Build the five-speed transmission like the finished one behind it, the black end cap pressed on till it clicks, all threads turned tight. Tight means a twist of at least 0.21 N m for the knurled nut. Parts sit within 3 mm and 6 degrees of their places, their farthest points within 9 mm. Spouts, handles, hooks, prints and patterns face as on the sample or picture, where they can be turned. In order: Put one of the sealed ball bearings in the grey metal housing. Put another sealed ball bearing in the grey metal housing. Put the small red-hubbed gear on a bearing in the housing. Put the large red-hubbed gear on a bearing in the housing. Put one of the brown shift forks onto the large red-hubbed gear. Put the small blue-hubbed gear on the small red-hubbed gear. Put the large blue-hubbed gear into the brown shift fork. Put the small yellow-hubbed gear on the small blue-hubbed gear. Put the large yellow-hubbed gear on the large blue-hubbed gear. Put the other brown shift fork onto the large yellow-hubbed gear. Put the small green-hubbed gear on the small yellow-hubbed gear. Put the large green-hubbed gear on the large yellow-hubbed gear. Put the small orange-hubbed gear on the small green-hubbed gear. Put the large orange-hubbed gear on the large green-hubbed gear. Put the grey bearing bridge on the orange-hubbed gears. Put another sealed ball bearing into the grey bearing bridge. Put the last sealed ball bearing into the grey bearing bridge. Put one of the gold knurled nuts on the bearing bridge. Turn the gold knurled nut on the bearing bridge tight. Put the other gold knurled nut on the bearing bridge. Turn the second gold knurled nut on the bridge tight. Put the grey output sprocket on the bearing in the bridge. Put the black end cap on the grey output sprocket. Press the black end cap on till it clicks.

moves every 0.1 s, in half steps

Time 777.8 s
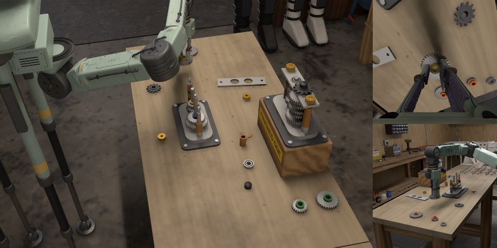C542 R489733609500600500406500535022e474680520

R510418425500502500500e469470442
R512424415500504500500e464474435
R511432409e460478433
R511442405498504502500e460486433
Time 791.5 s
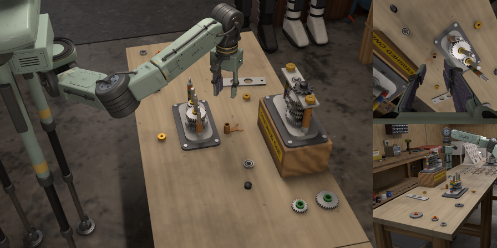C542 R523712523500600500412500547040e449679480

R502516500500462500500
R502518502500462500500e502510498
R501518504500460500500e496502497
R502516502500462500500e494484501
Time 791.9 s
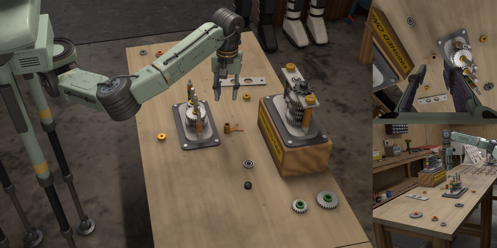C542 R523716524500600500402500520040e449681479

R502516502500462500500e494490499
R502516502500462500500
R502518502500462500500
R502518502500460500500
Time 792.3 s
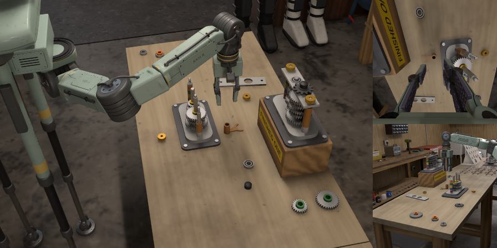C542 R524719524500600500400500492040e449681479

R502518502500460500500
R502516502500460500500e501512496
R500516502500462500500e499508496
R500518500500462500500e499508496
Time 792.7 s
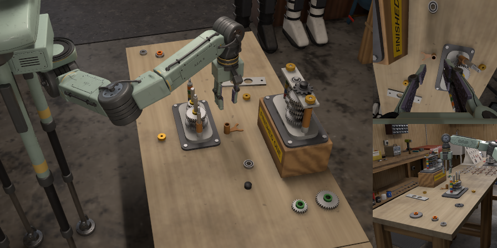C542 R524723525500600500407500464040e450684479

R502518500500462500500e492494497
R502516500500462500500e494488499
R500516502500462500500e494498497
R500518502500462500500
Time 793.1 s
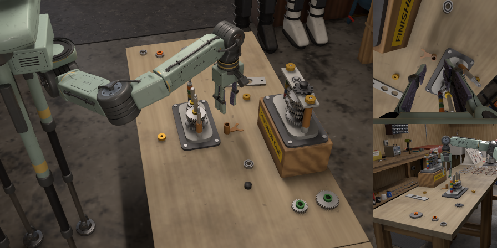C542 R524727525500600500421500439040e449684478

R502518502500462500500
R502516502500462500500
R502516500500460500500
R500518500500460500500e501514496
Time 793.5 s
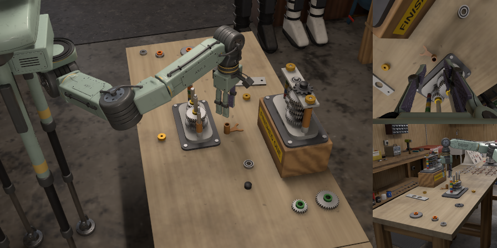C542 R524730525500600500441500419040e450688478

R500518500500462500500e497508495
R500516500500462500500
R502516500500462500500
R502518502500462500500
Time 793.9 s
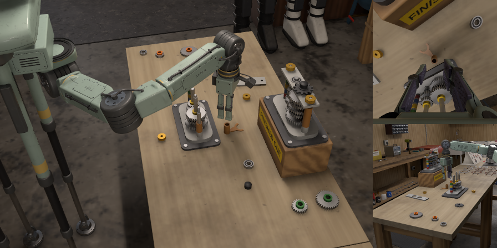C542 R525734525500600500466500406040e450690477

R500518502500462500500
R500516500500462500500e497508495
R500516500500462500500
R500518500500462500500
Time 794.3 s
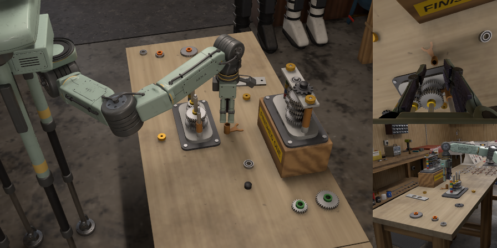C542 R525738525500600500494500400040e450693477

R500516500500468500500
R500512500500474500500
R500508500500478500500
R500508500500482500500
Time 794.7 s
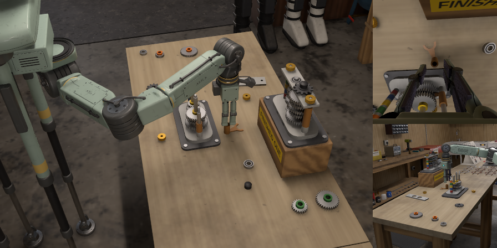C542 R525740525500600500513500401040e450695476

R500506500500488500500
hold
hold
hold
R500508500
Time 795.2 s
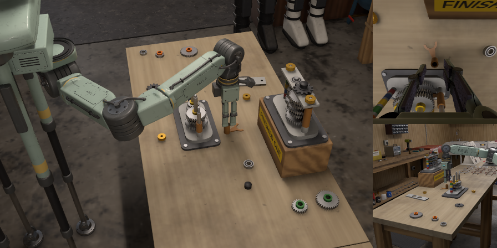C542 R525741525500600500517500401040e450696476

R500518502e498506498
R500534502e497512495
R502544500e497516495
R500540500
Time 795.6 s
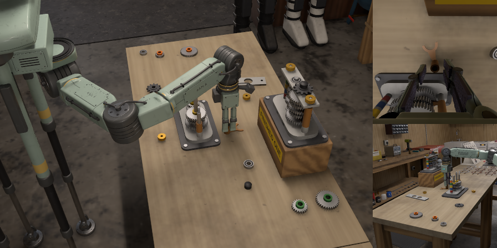C542 R525748525500600500517500401040e450698476

R500526500
R500510500
R500504500
hold
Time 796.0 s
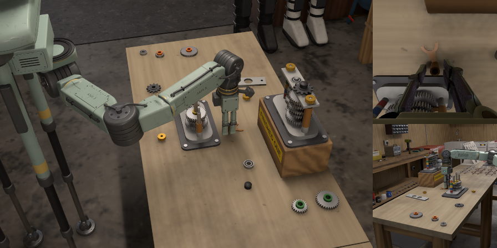C542 R525750525500600500517500401040e450700475

R500500500500500500469
hold
hold
hold
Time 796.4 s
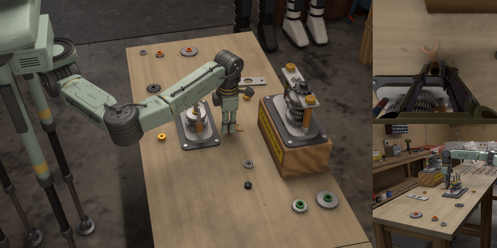C542 R525750525500600500517500401023e450700475

hold
hold
hold
hold
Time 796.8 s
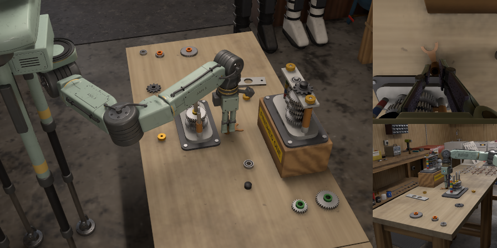C542 R525750525500600500517500401019e450700475

R500498500
R500486500
R500470500
R500442500
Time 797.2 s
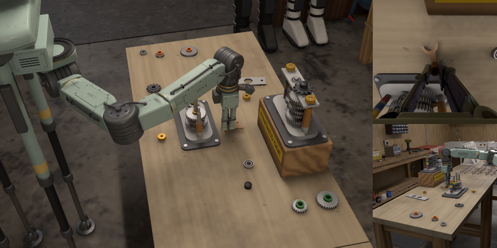C542 R525746525500600500517500401019e450699476

R500416500e501456508
R500396500e500442512
R500390502e501442516
R500386500e505444521
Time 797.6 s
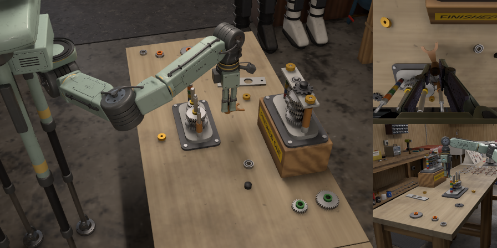C542 R525724525500600500517500401019e451689478

R500394500500502500500e502446523
R500430500500516500500
R498468500500530500500
R496492497500538500500
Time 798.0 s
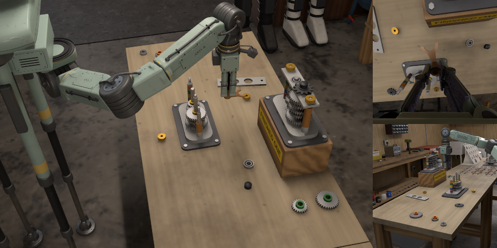C542 R524712525500600500502500400019e451680481

R496496497500538500500
R496496497500538500500e490488496
R494496497500538500500
R494496499500538500500
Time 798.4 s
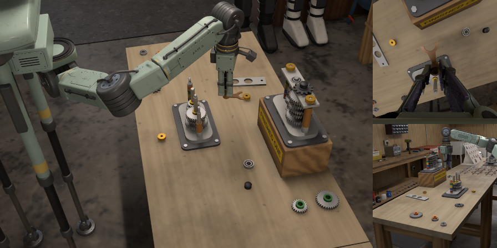C542 R523711525500600500475500403019e449678481

R494496499500538500500
R494496499500540500500
R494496497500538500500e492488499
R494496497500538500500
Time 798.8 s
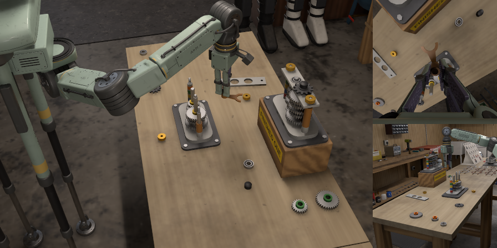C542 R522710524500600500449500414019e448677480

R494498497500538500500
R492498499500540500500e488488496
R492496497500538500500e488488496
R494496497500538500500e490488498
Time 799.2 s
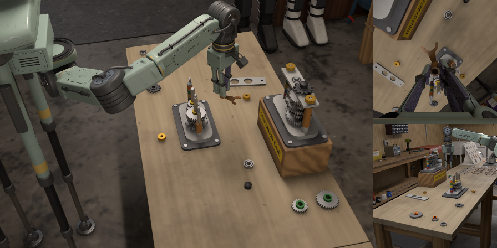C542 R521710524500600500426500432019e446675480

R494496497502538500500
R494498497500538500500
R492496497500538500500
R492498499500538500500e488486498
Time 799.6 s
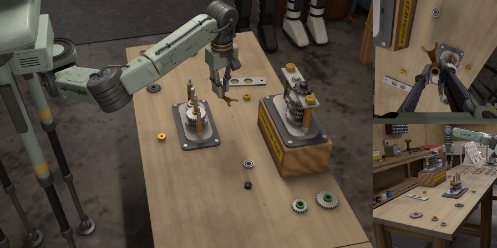C542 R519709523500600500411500455019e444673479

R492498499500538500500e488484498
R492498497500538500500e490486498
R494496497500538500500e490488498
R494498497500540500500
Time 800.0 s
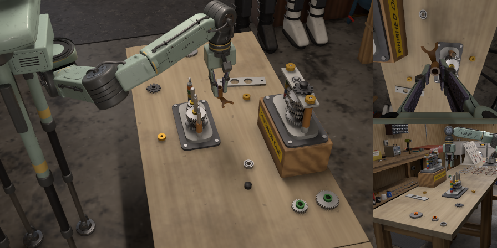C542 R518709523500600500402500482019e442670479

R494498499500540500500
R492498497500538500500e488486500
R492498497500538500500e488484500
R492498497502538500500e492494497
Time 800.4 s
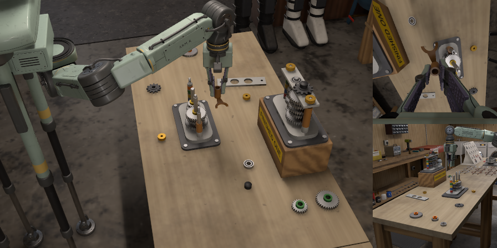C542 R516709522500600500401500511019e440668479

R492498499502538500500e501514492
R494498497500538500500
R494500497500538500500
R492498499500538500500
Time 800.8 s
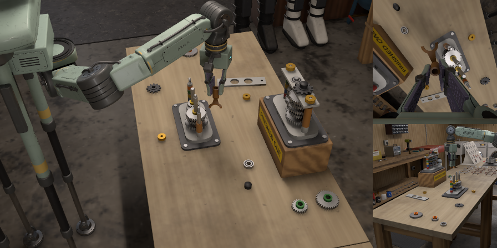C542 R515709522500600500407500538019e439669477

R492498499500538500500
R494498497500538500500
R494500497500538500500e499510494
R492500497500538500500
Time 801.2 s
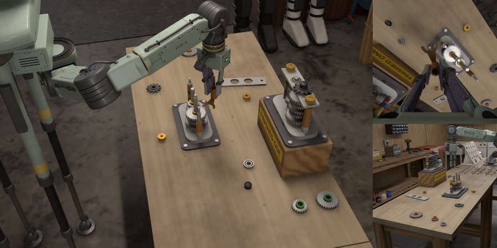C542 R514708521501600500422500562019e438668477

R492500497500538502500
R492498497500538502500
R494498499500538500500
R494498499500538500500
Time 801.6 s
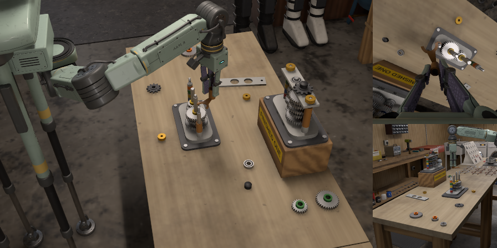C542 R512708521500600500442500581019e436668476

R492498497500538500500e499512492
R492500497500538500500
R494502497500538500500
R492500497500538500500
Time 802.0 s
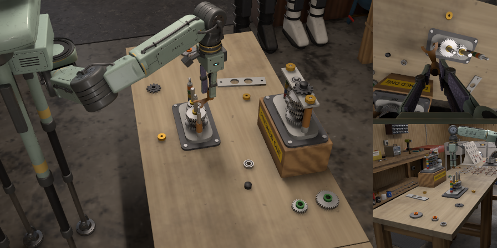C542 R511708520500600500467500594019e436669475

R492498497500538500500
R492498497500538500500
R494500499500538500500e499512494
R492500499500538500500
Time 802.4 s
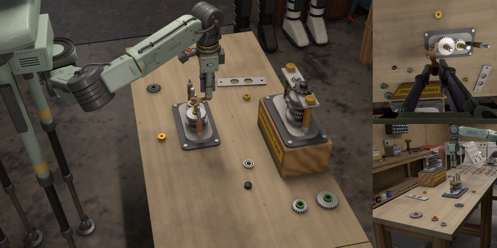C542 R509708520500600500495500600019e434668474

R494500497502538500500
R492498497500538500500
R492500497500538500500
R494500499500538500500
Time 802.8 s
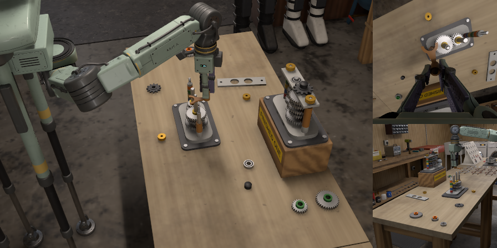C542 R508708519500600500523500597019e432667474

R494500499500538500500e499510494
R492500497500538500500
R492500497502538500500
R492500497500538500500
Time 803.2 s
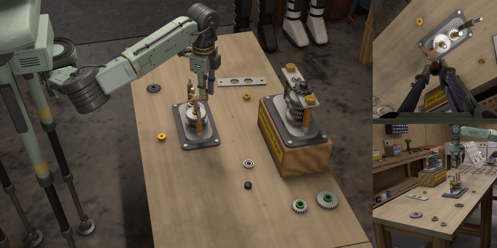C542 R506708519500600500549499587019e431668473

R494500497500536500500
R496500499500522500500
hold
hold
hold
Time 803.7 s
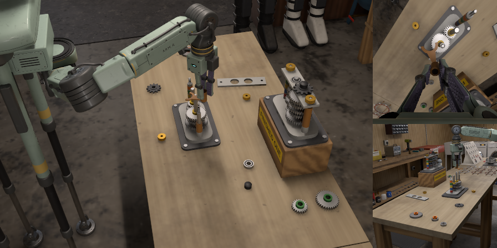C542 R506708518500600500560500580019e430667473

R498500498500516500500e509516495
R494502497500532500500
R492504497500538502500
R492500497500538500500
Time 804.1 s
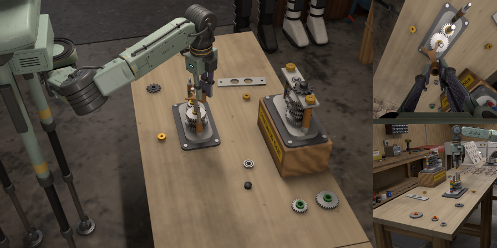C542 R505709518500600500574500567019e430668472

R494500499500538500500e495504495
R494502497502538500500e504522490
R494504497502538500500
R494504499500538500500
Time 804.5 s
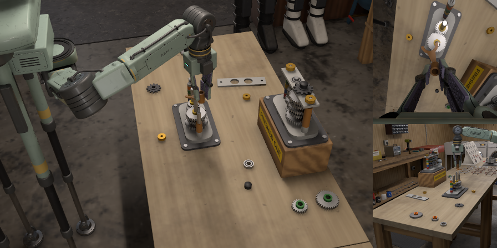C542 R503709517500600501590499544019e429670470

R492502499500538500500
R494502499500536500500
R494504497500538500500e501512494
R494504497500538500500
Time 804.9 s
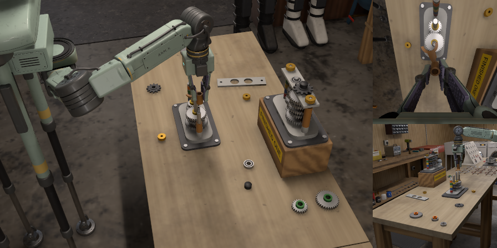C542 R502710517500600500598500517019e427669470

R496504497500536500500
R496504499500532500500
R498504500500522500500
R500502500500514500500
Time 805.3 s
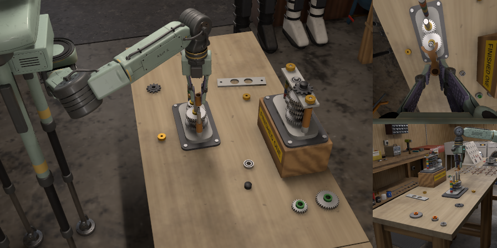C542 R501711517501600500600499495019e426669470

hold
hold
R500510500500500500500
R498520500500502500500
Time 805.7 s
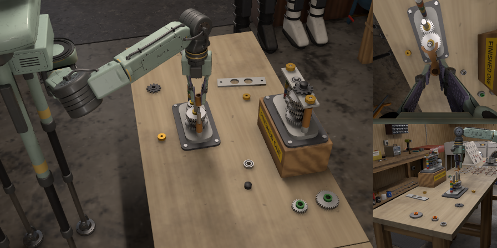C542 R501712517500600500600499492019e426669470

R498530500
R500534500
R500536500
R500538500
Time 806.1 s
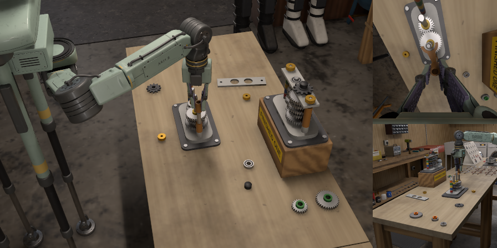C542 R501719517500600500600500491019e426672468

R500548500
R500554500
R500546500
R500528500
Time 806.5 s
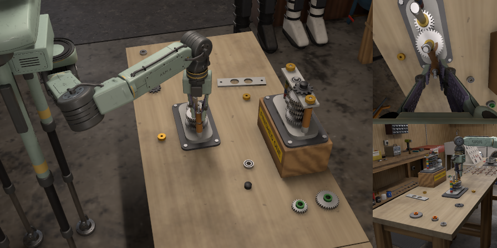C542 R501729517500600500600500491019e427678466

R500512500
hold
hold
R500502500502500500511
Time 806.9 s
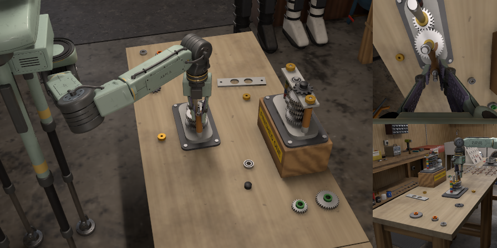C542 R501730517500600500600499491019e427678466

hold
R500502500500500500500
hold
hold
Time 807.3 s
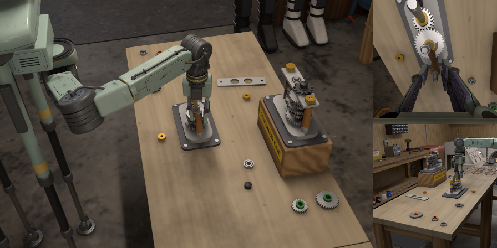C542 R501731517500600500600500491030e427679466

hold
R500492500
R500480500
R500460500e499478508
R500438500e500466514
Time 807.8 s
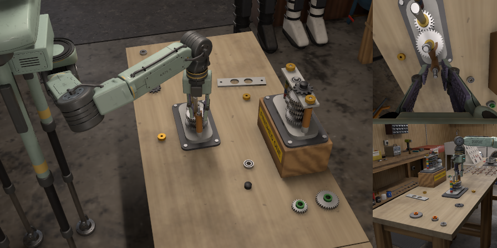C542 R501726517500600500600500491030e427677466

R500436500500496500500e500470512
R502450498500490500500e503484509
R509472493500480500500e507496505
R516484488500470500500
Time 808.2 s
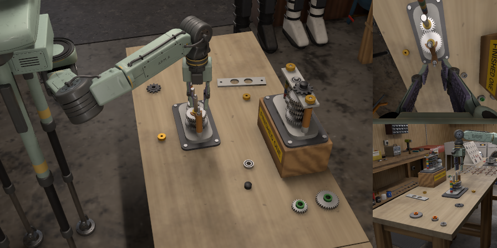C542 R502716516501600500600499498030e427673468

R521490485500464502500
R523494483500464500500
R523496483500462500500
R523498483498462500500
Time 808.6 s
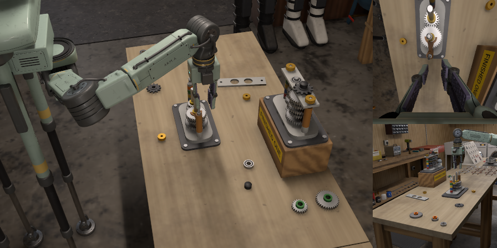C542 R507714513500600501597500525030e431676469

R523502481498462500512
R525504484500462500500e514508504
R523504483500462500500
R523506483500462500500
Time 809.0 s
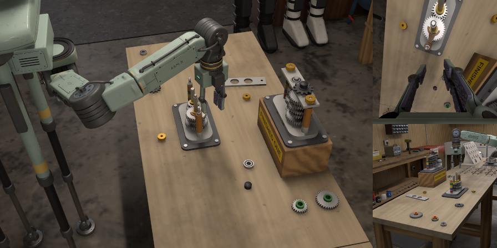C542 R512715509500600500586500551042e434678470

R523510483500464500500
R523510483498464498500
R521512483498462498500
R521512485500462500500
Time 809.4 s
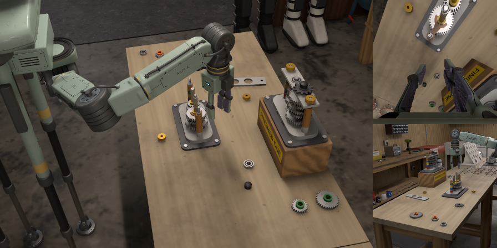C542 R516717506500600500569500572042e437682470

R521514485500462500500e509502506
R521516485500462500500e503488507
R519514485500464500500e503488507
R518516487498462500500e507500505
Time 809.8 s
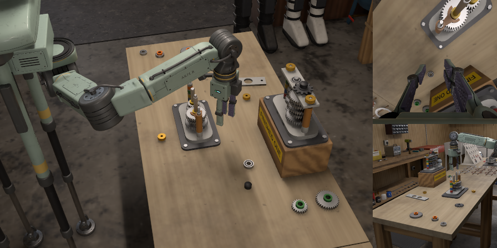C542 R521720503499600501547500588042e439681471

R518520487498462498500e510512502
R518520487500462498500e510518500
R516520488500462500500e510516502
R516522488500462500500
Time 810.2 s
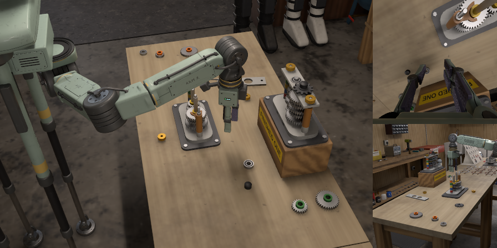C542 R524724500500600500520500598042e441684472

R516522488500464500500
R514522490500462500500
R513524492500462500500
R513526492500462498500
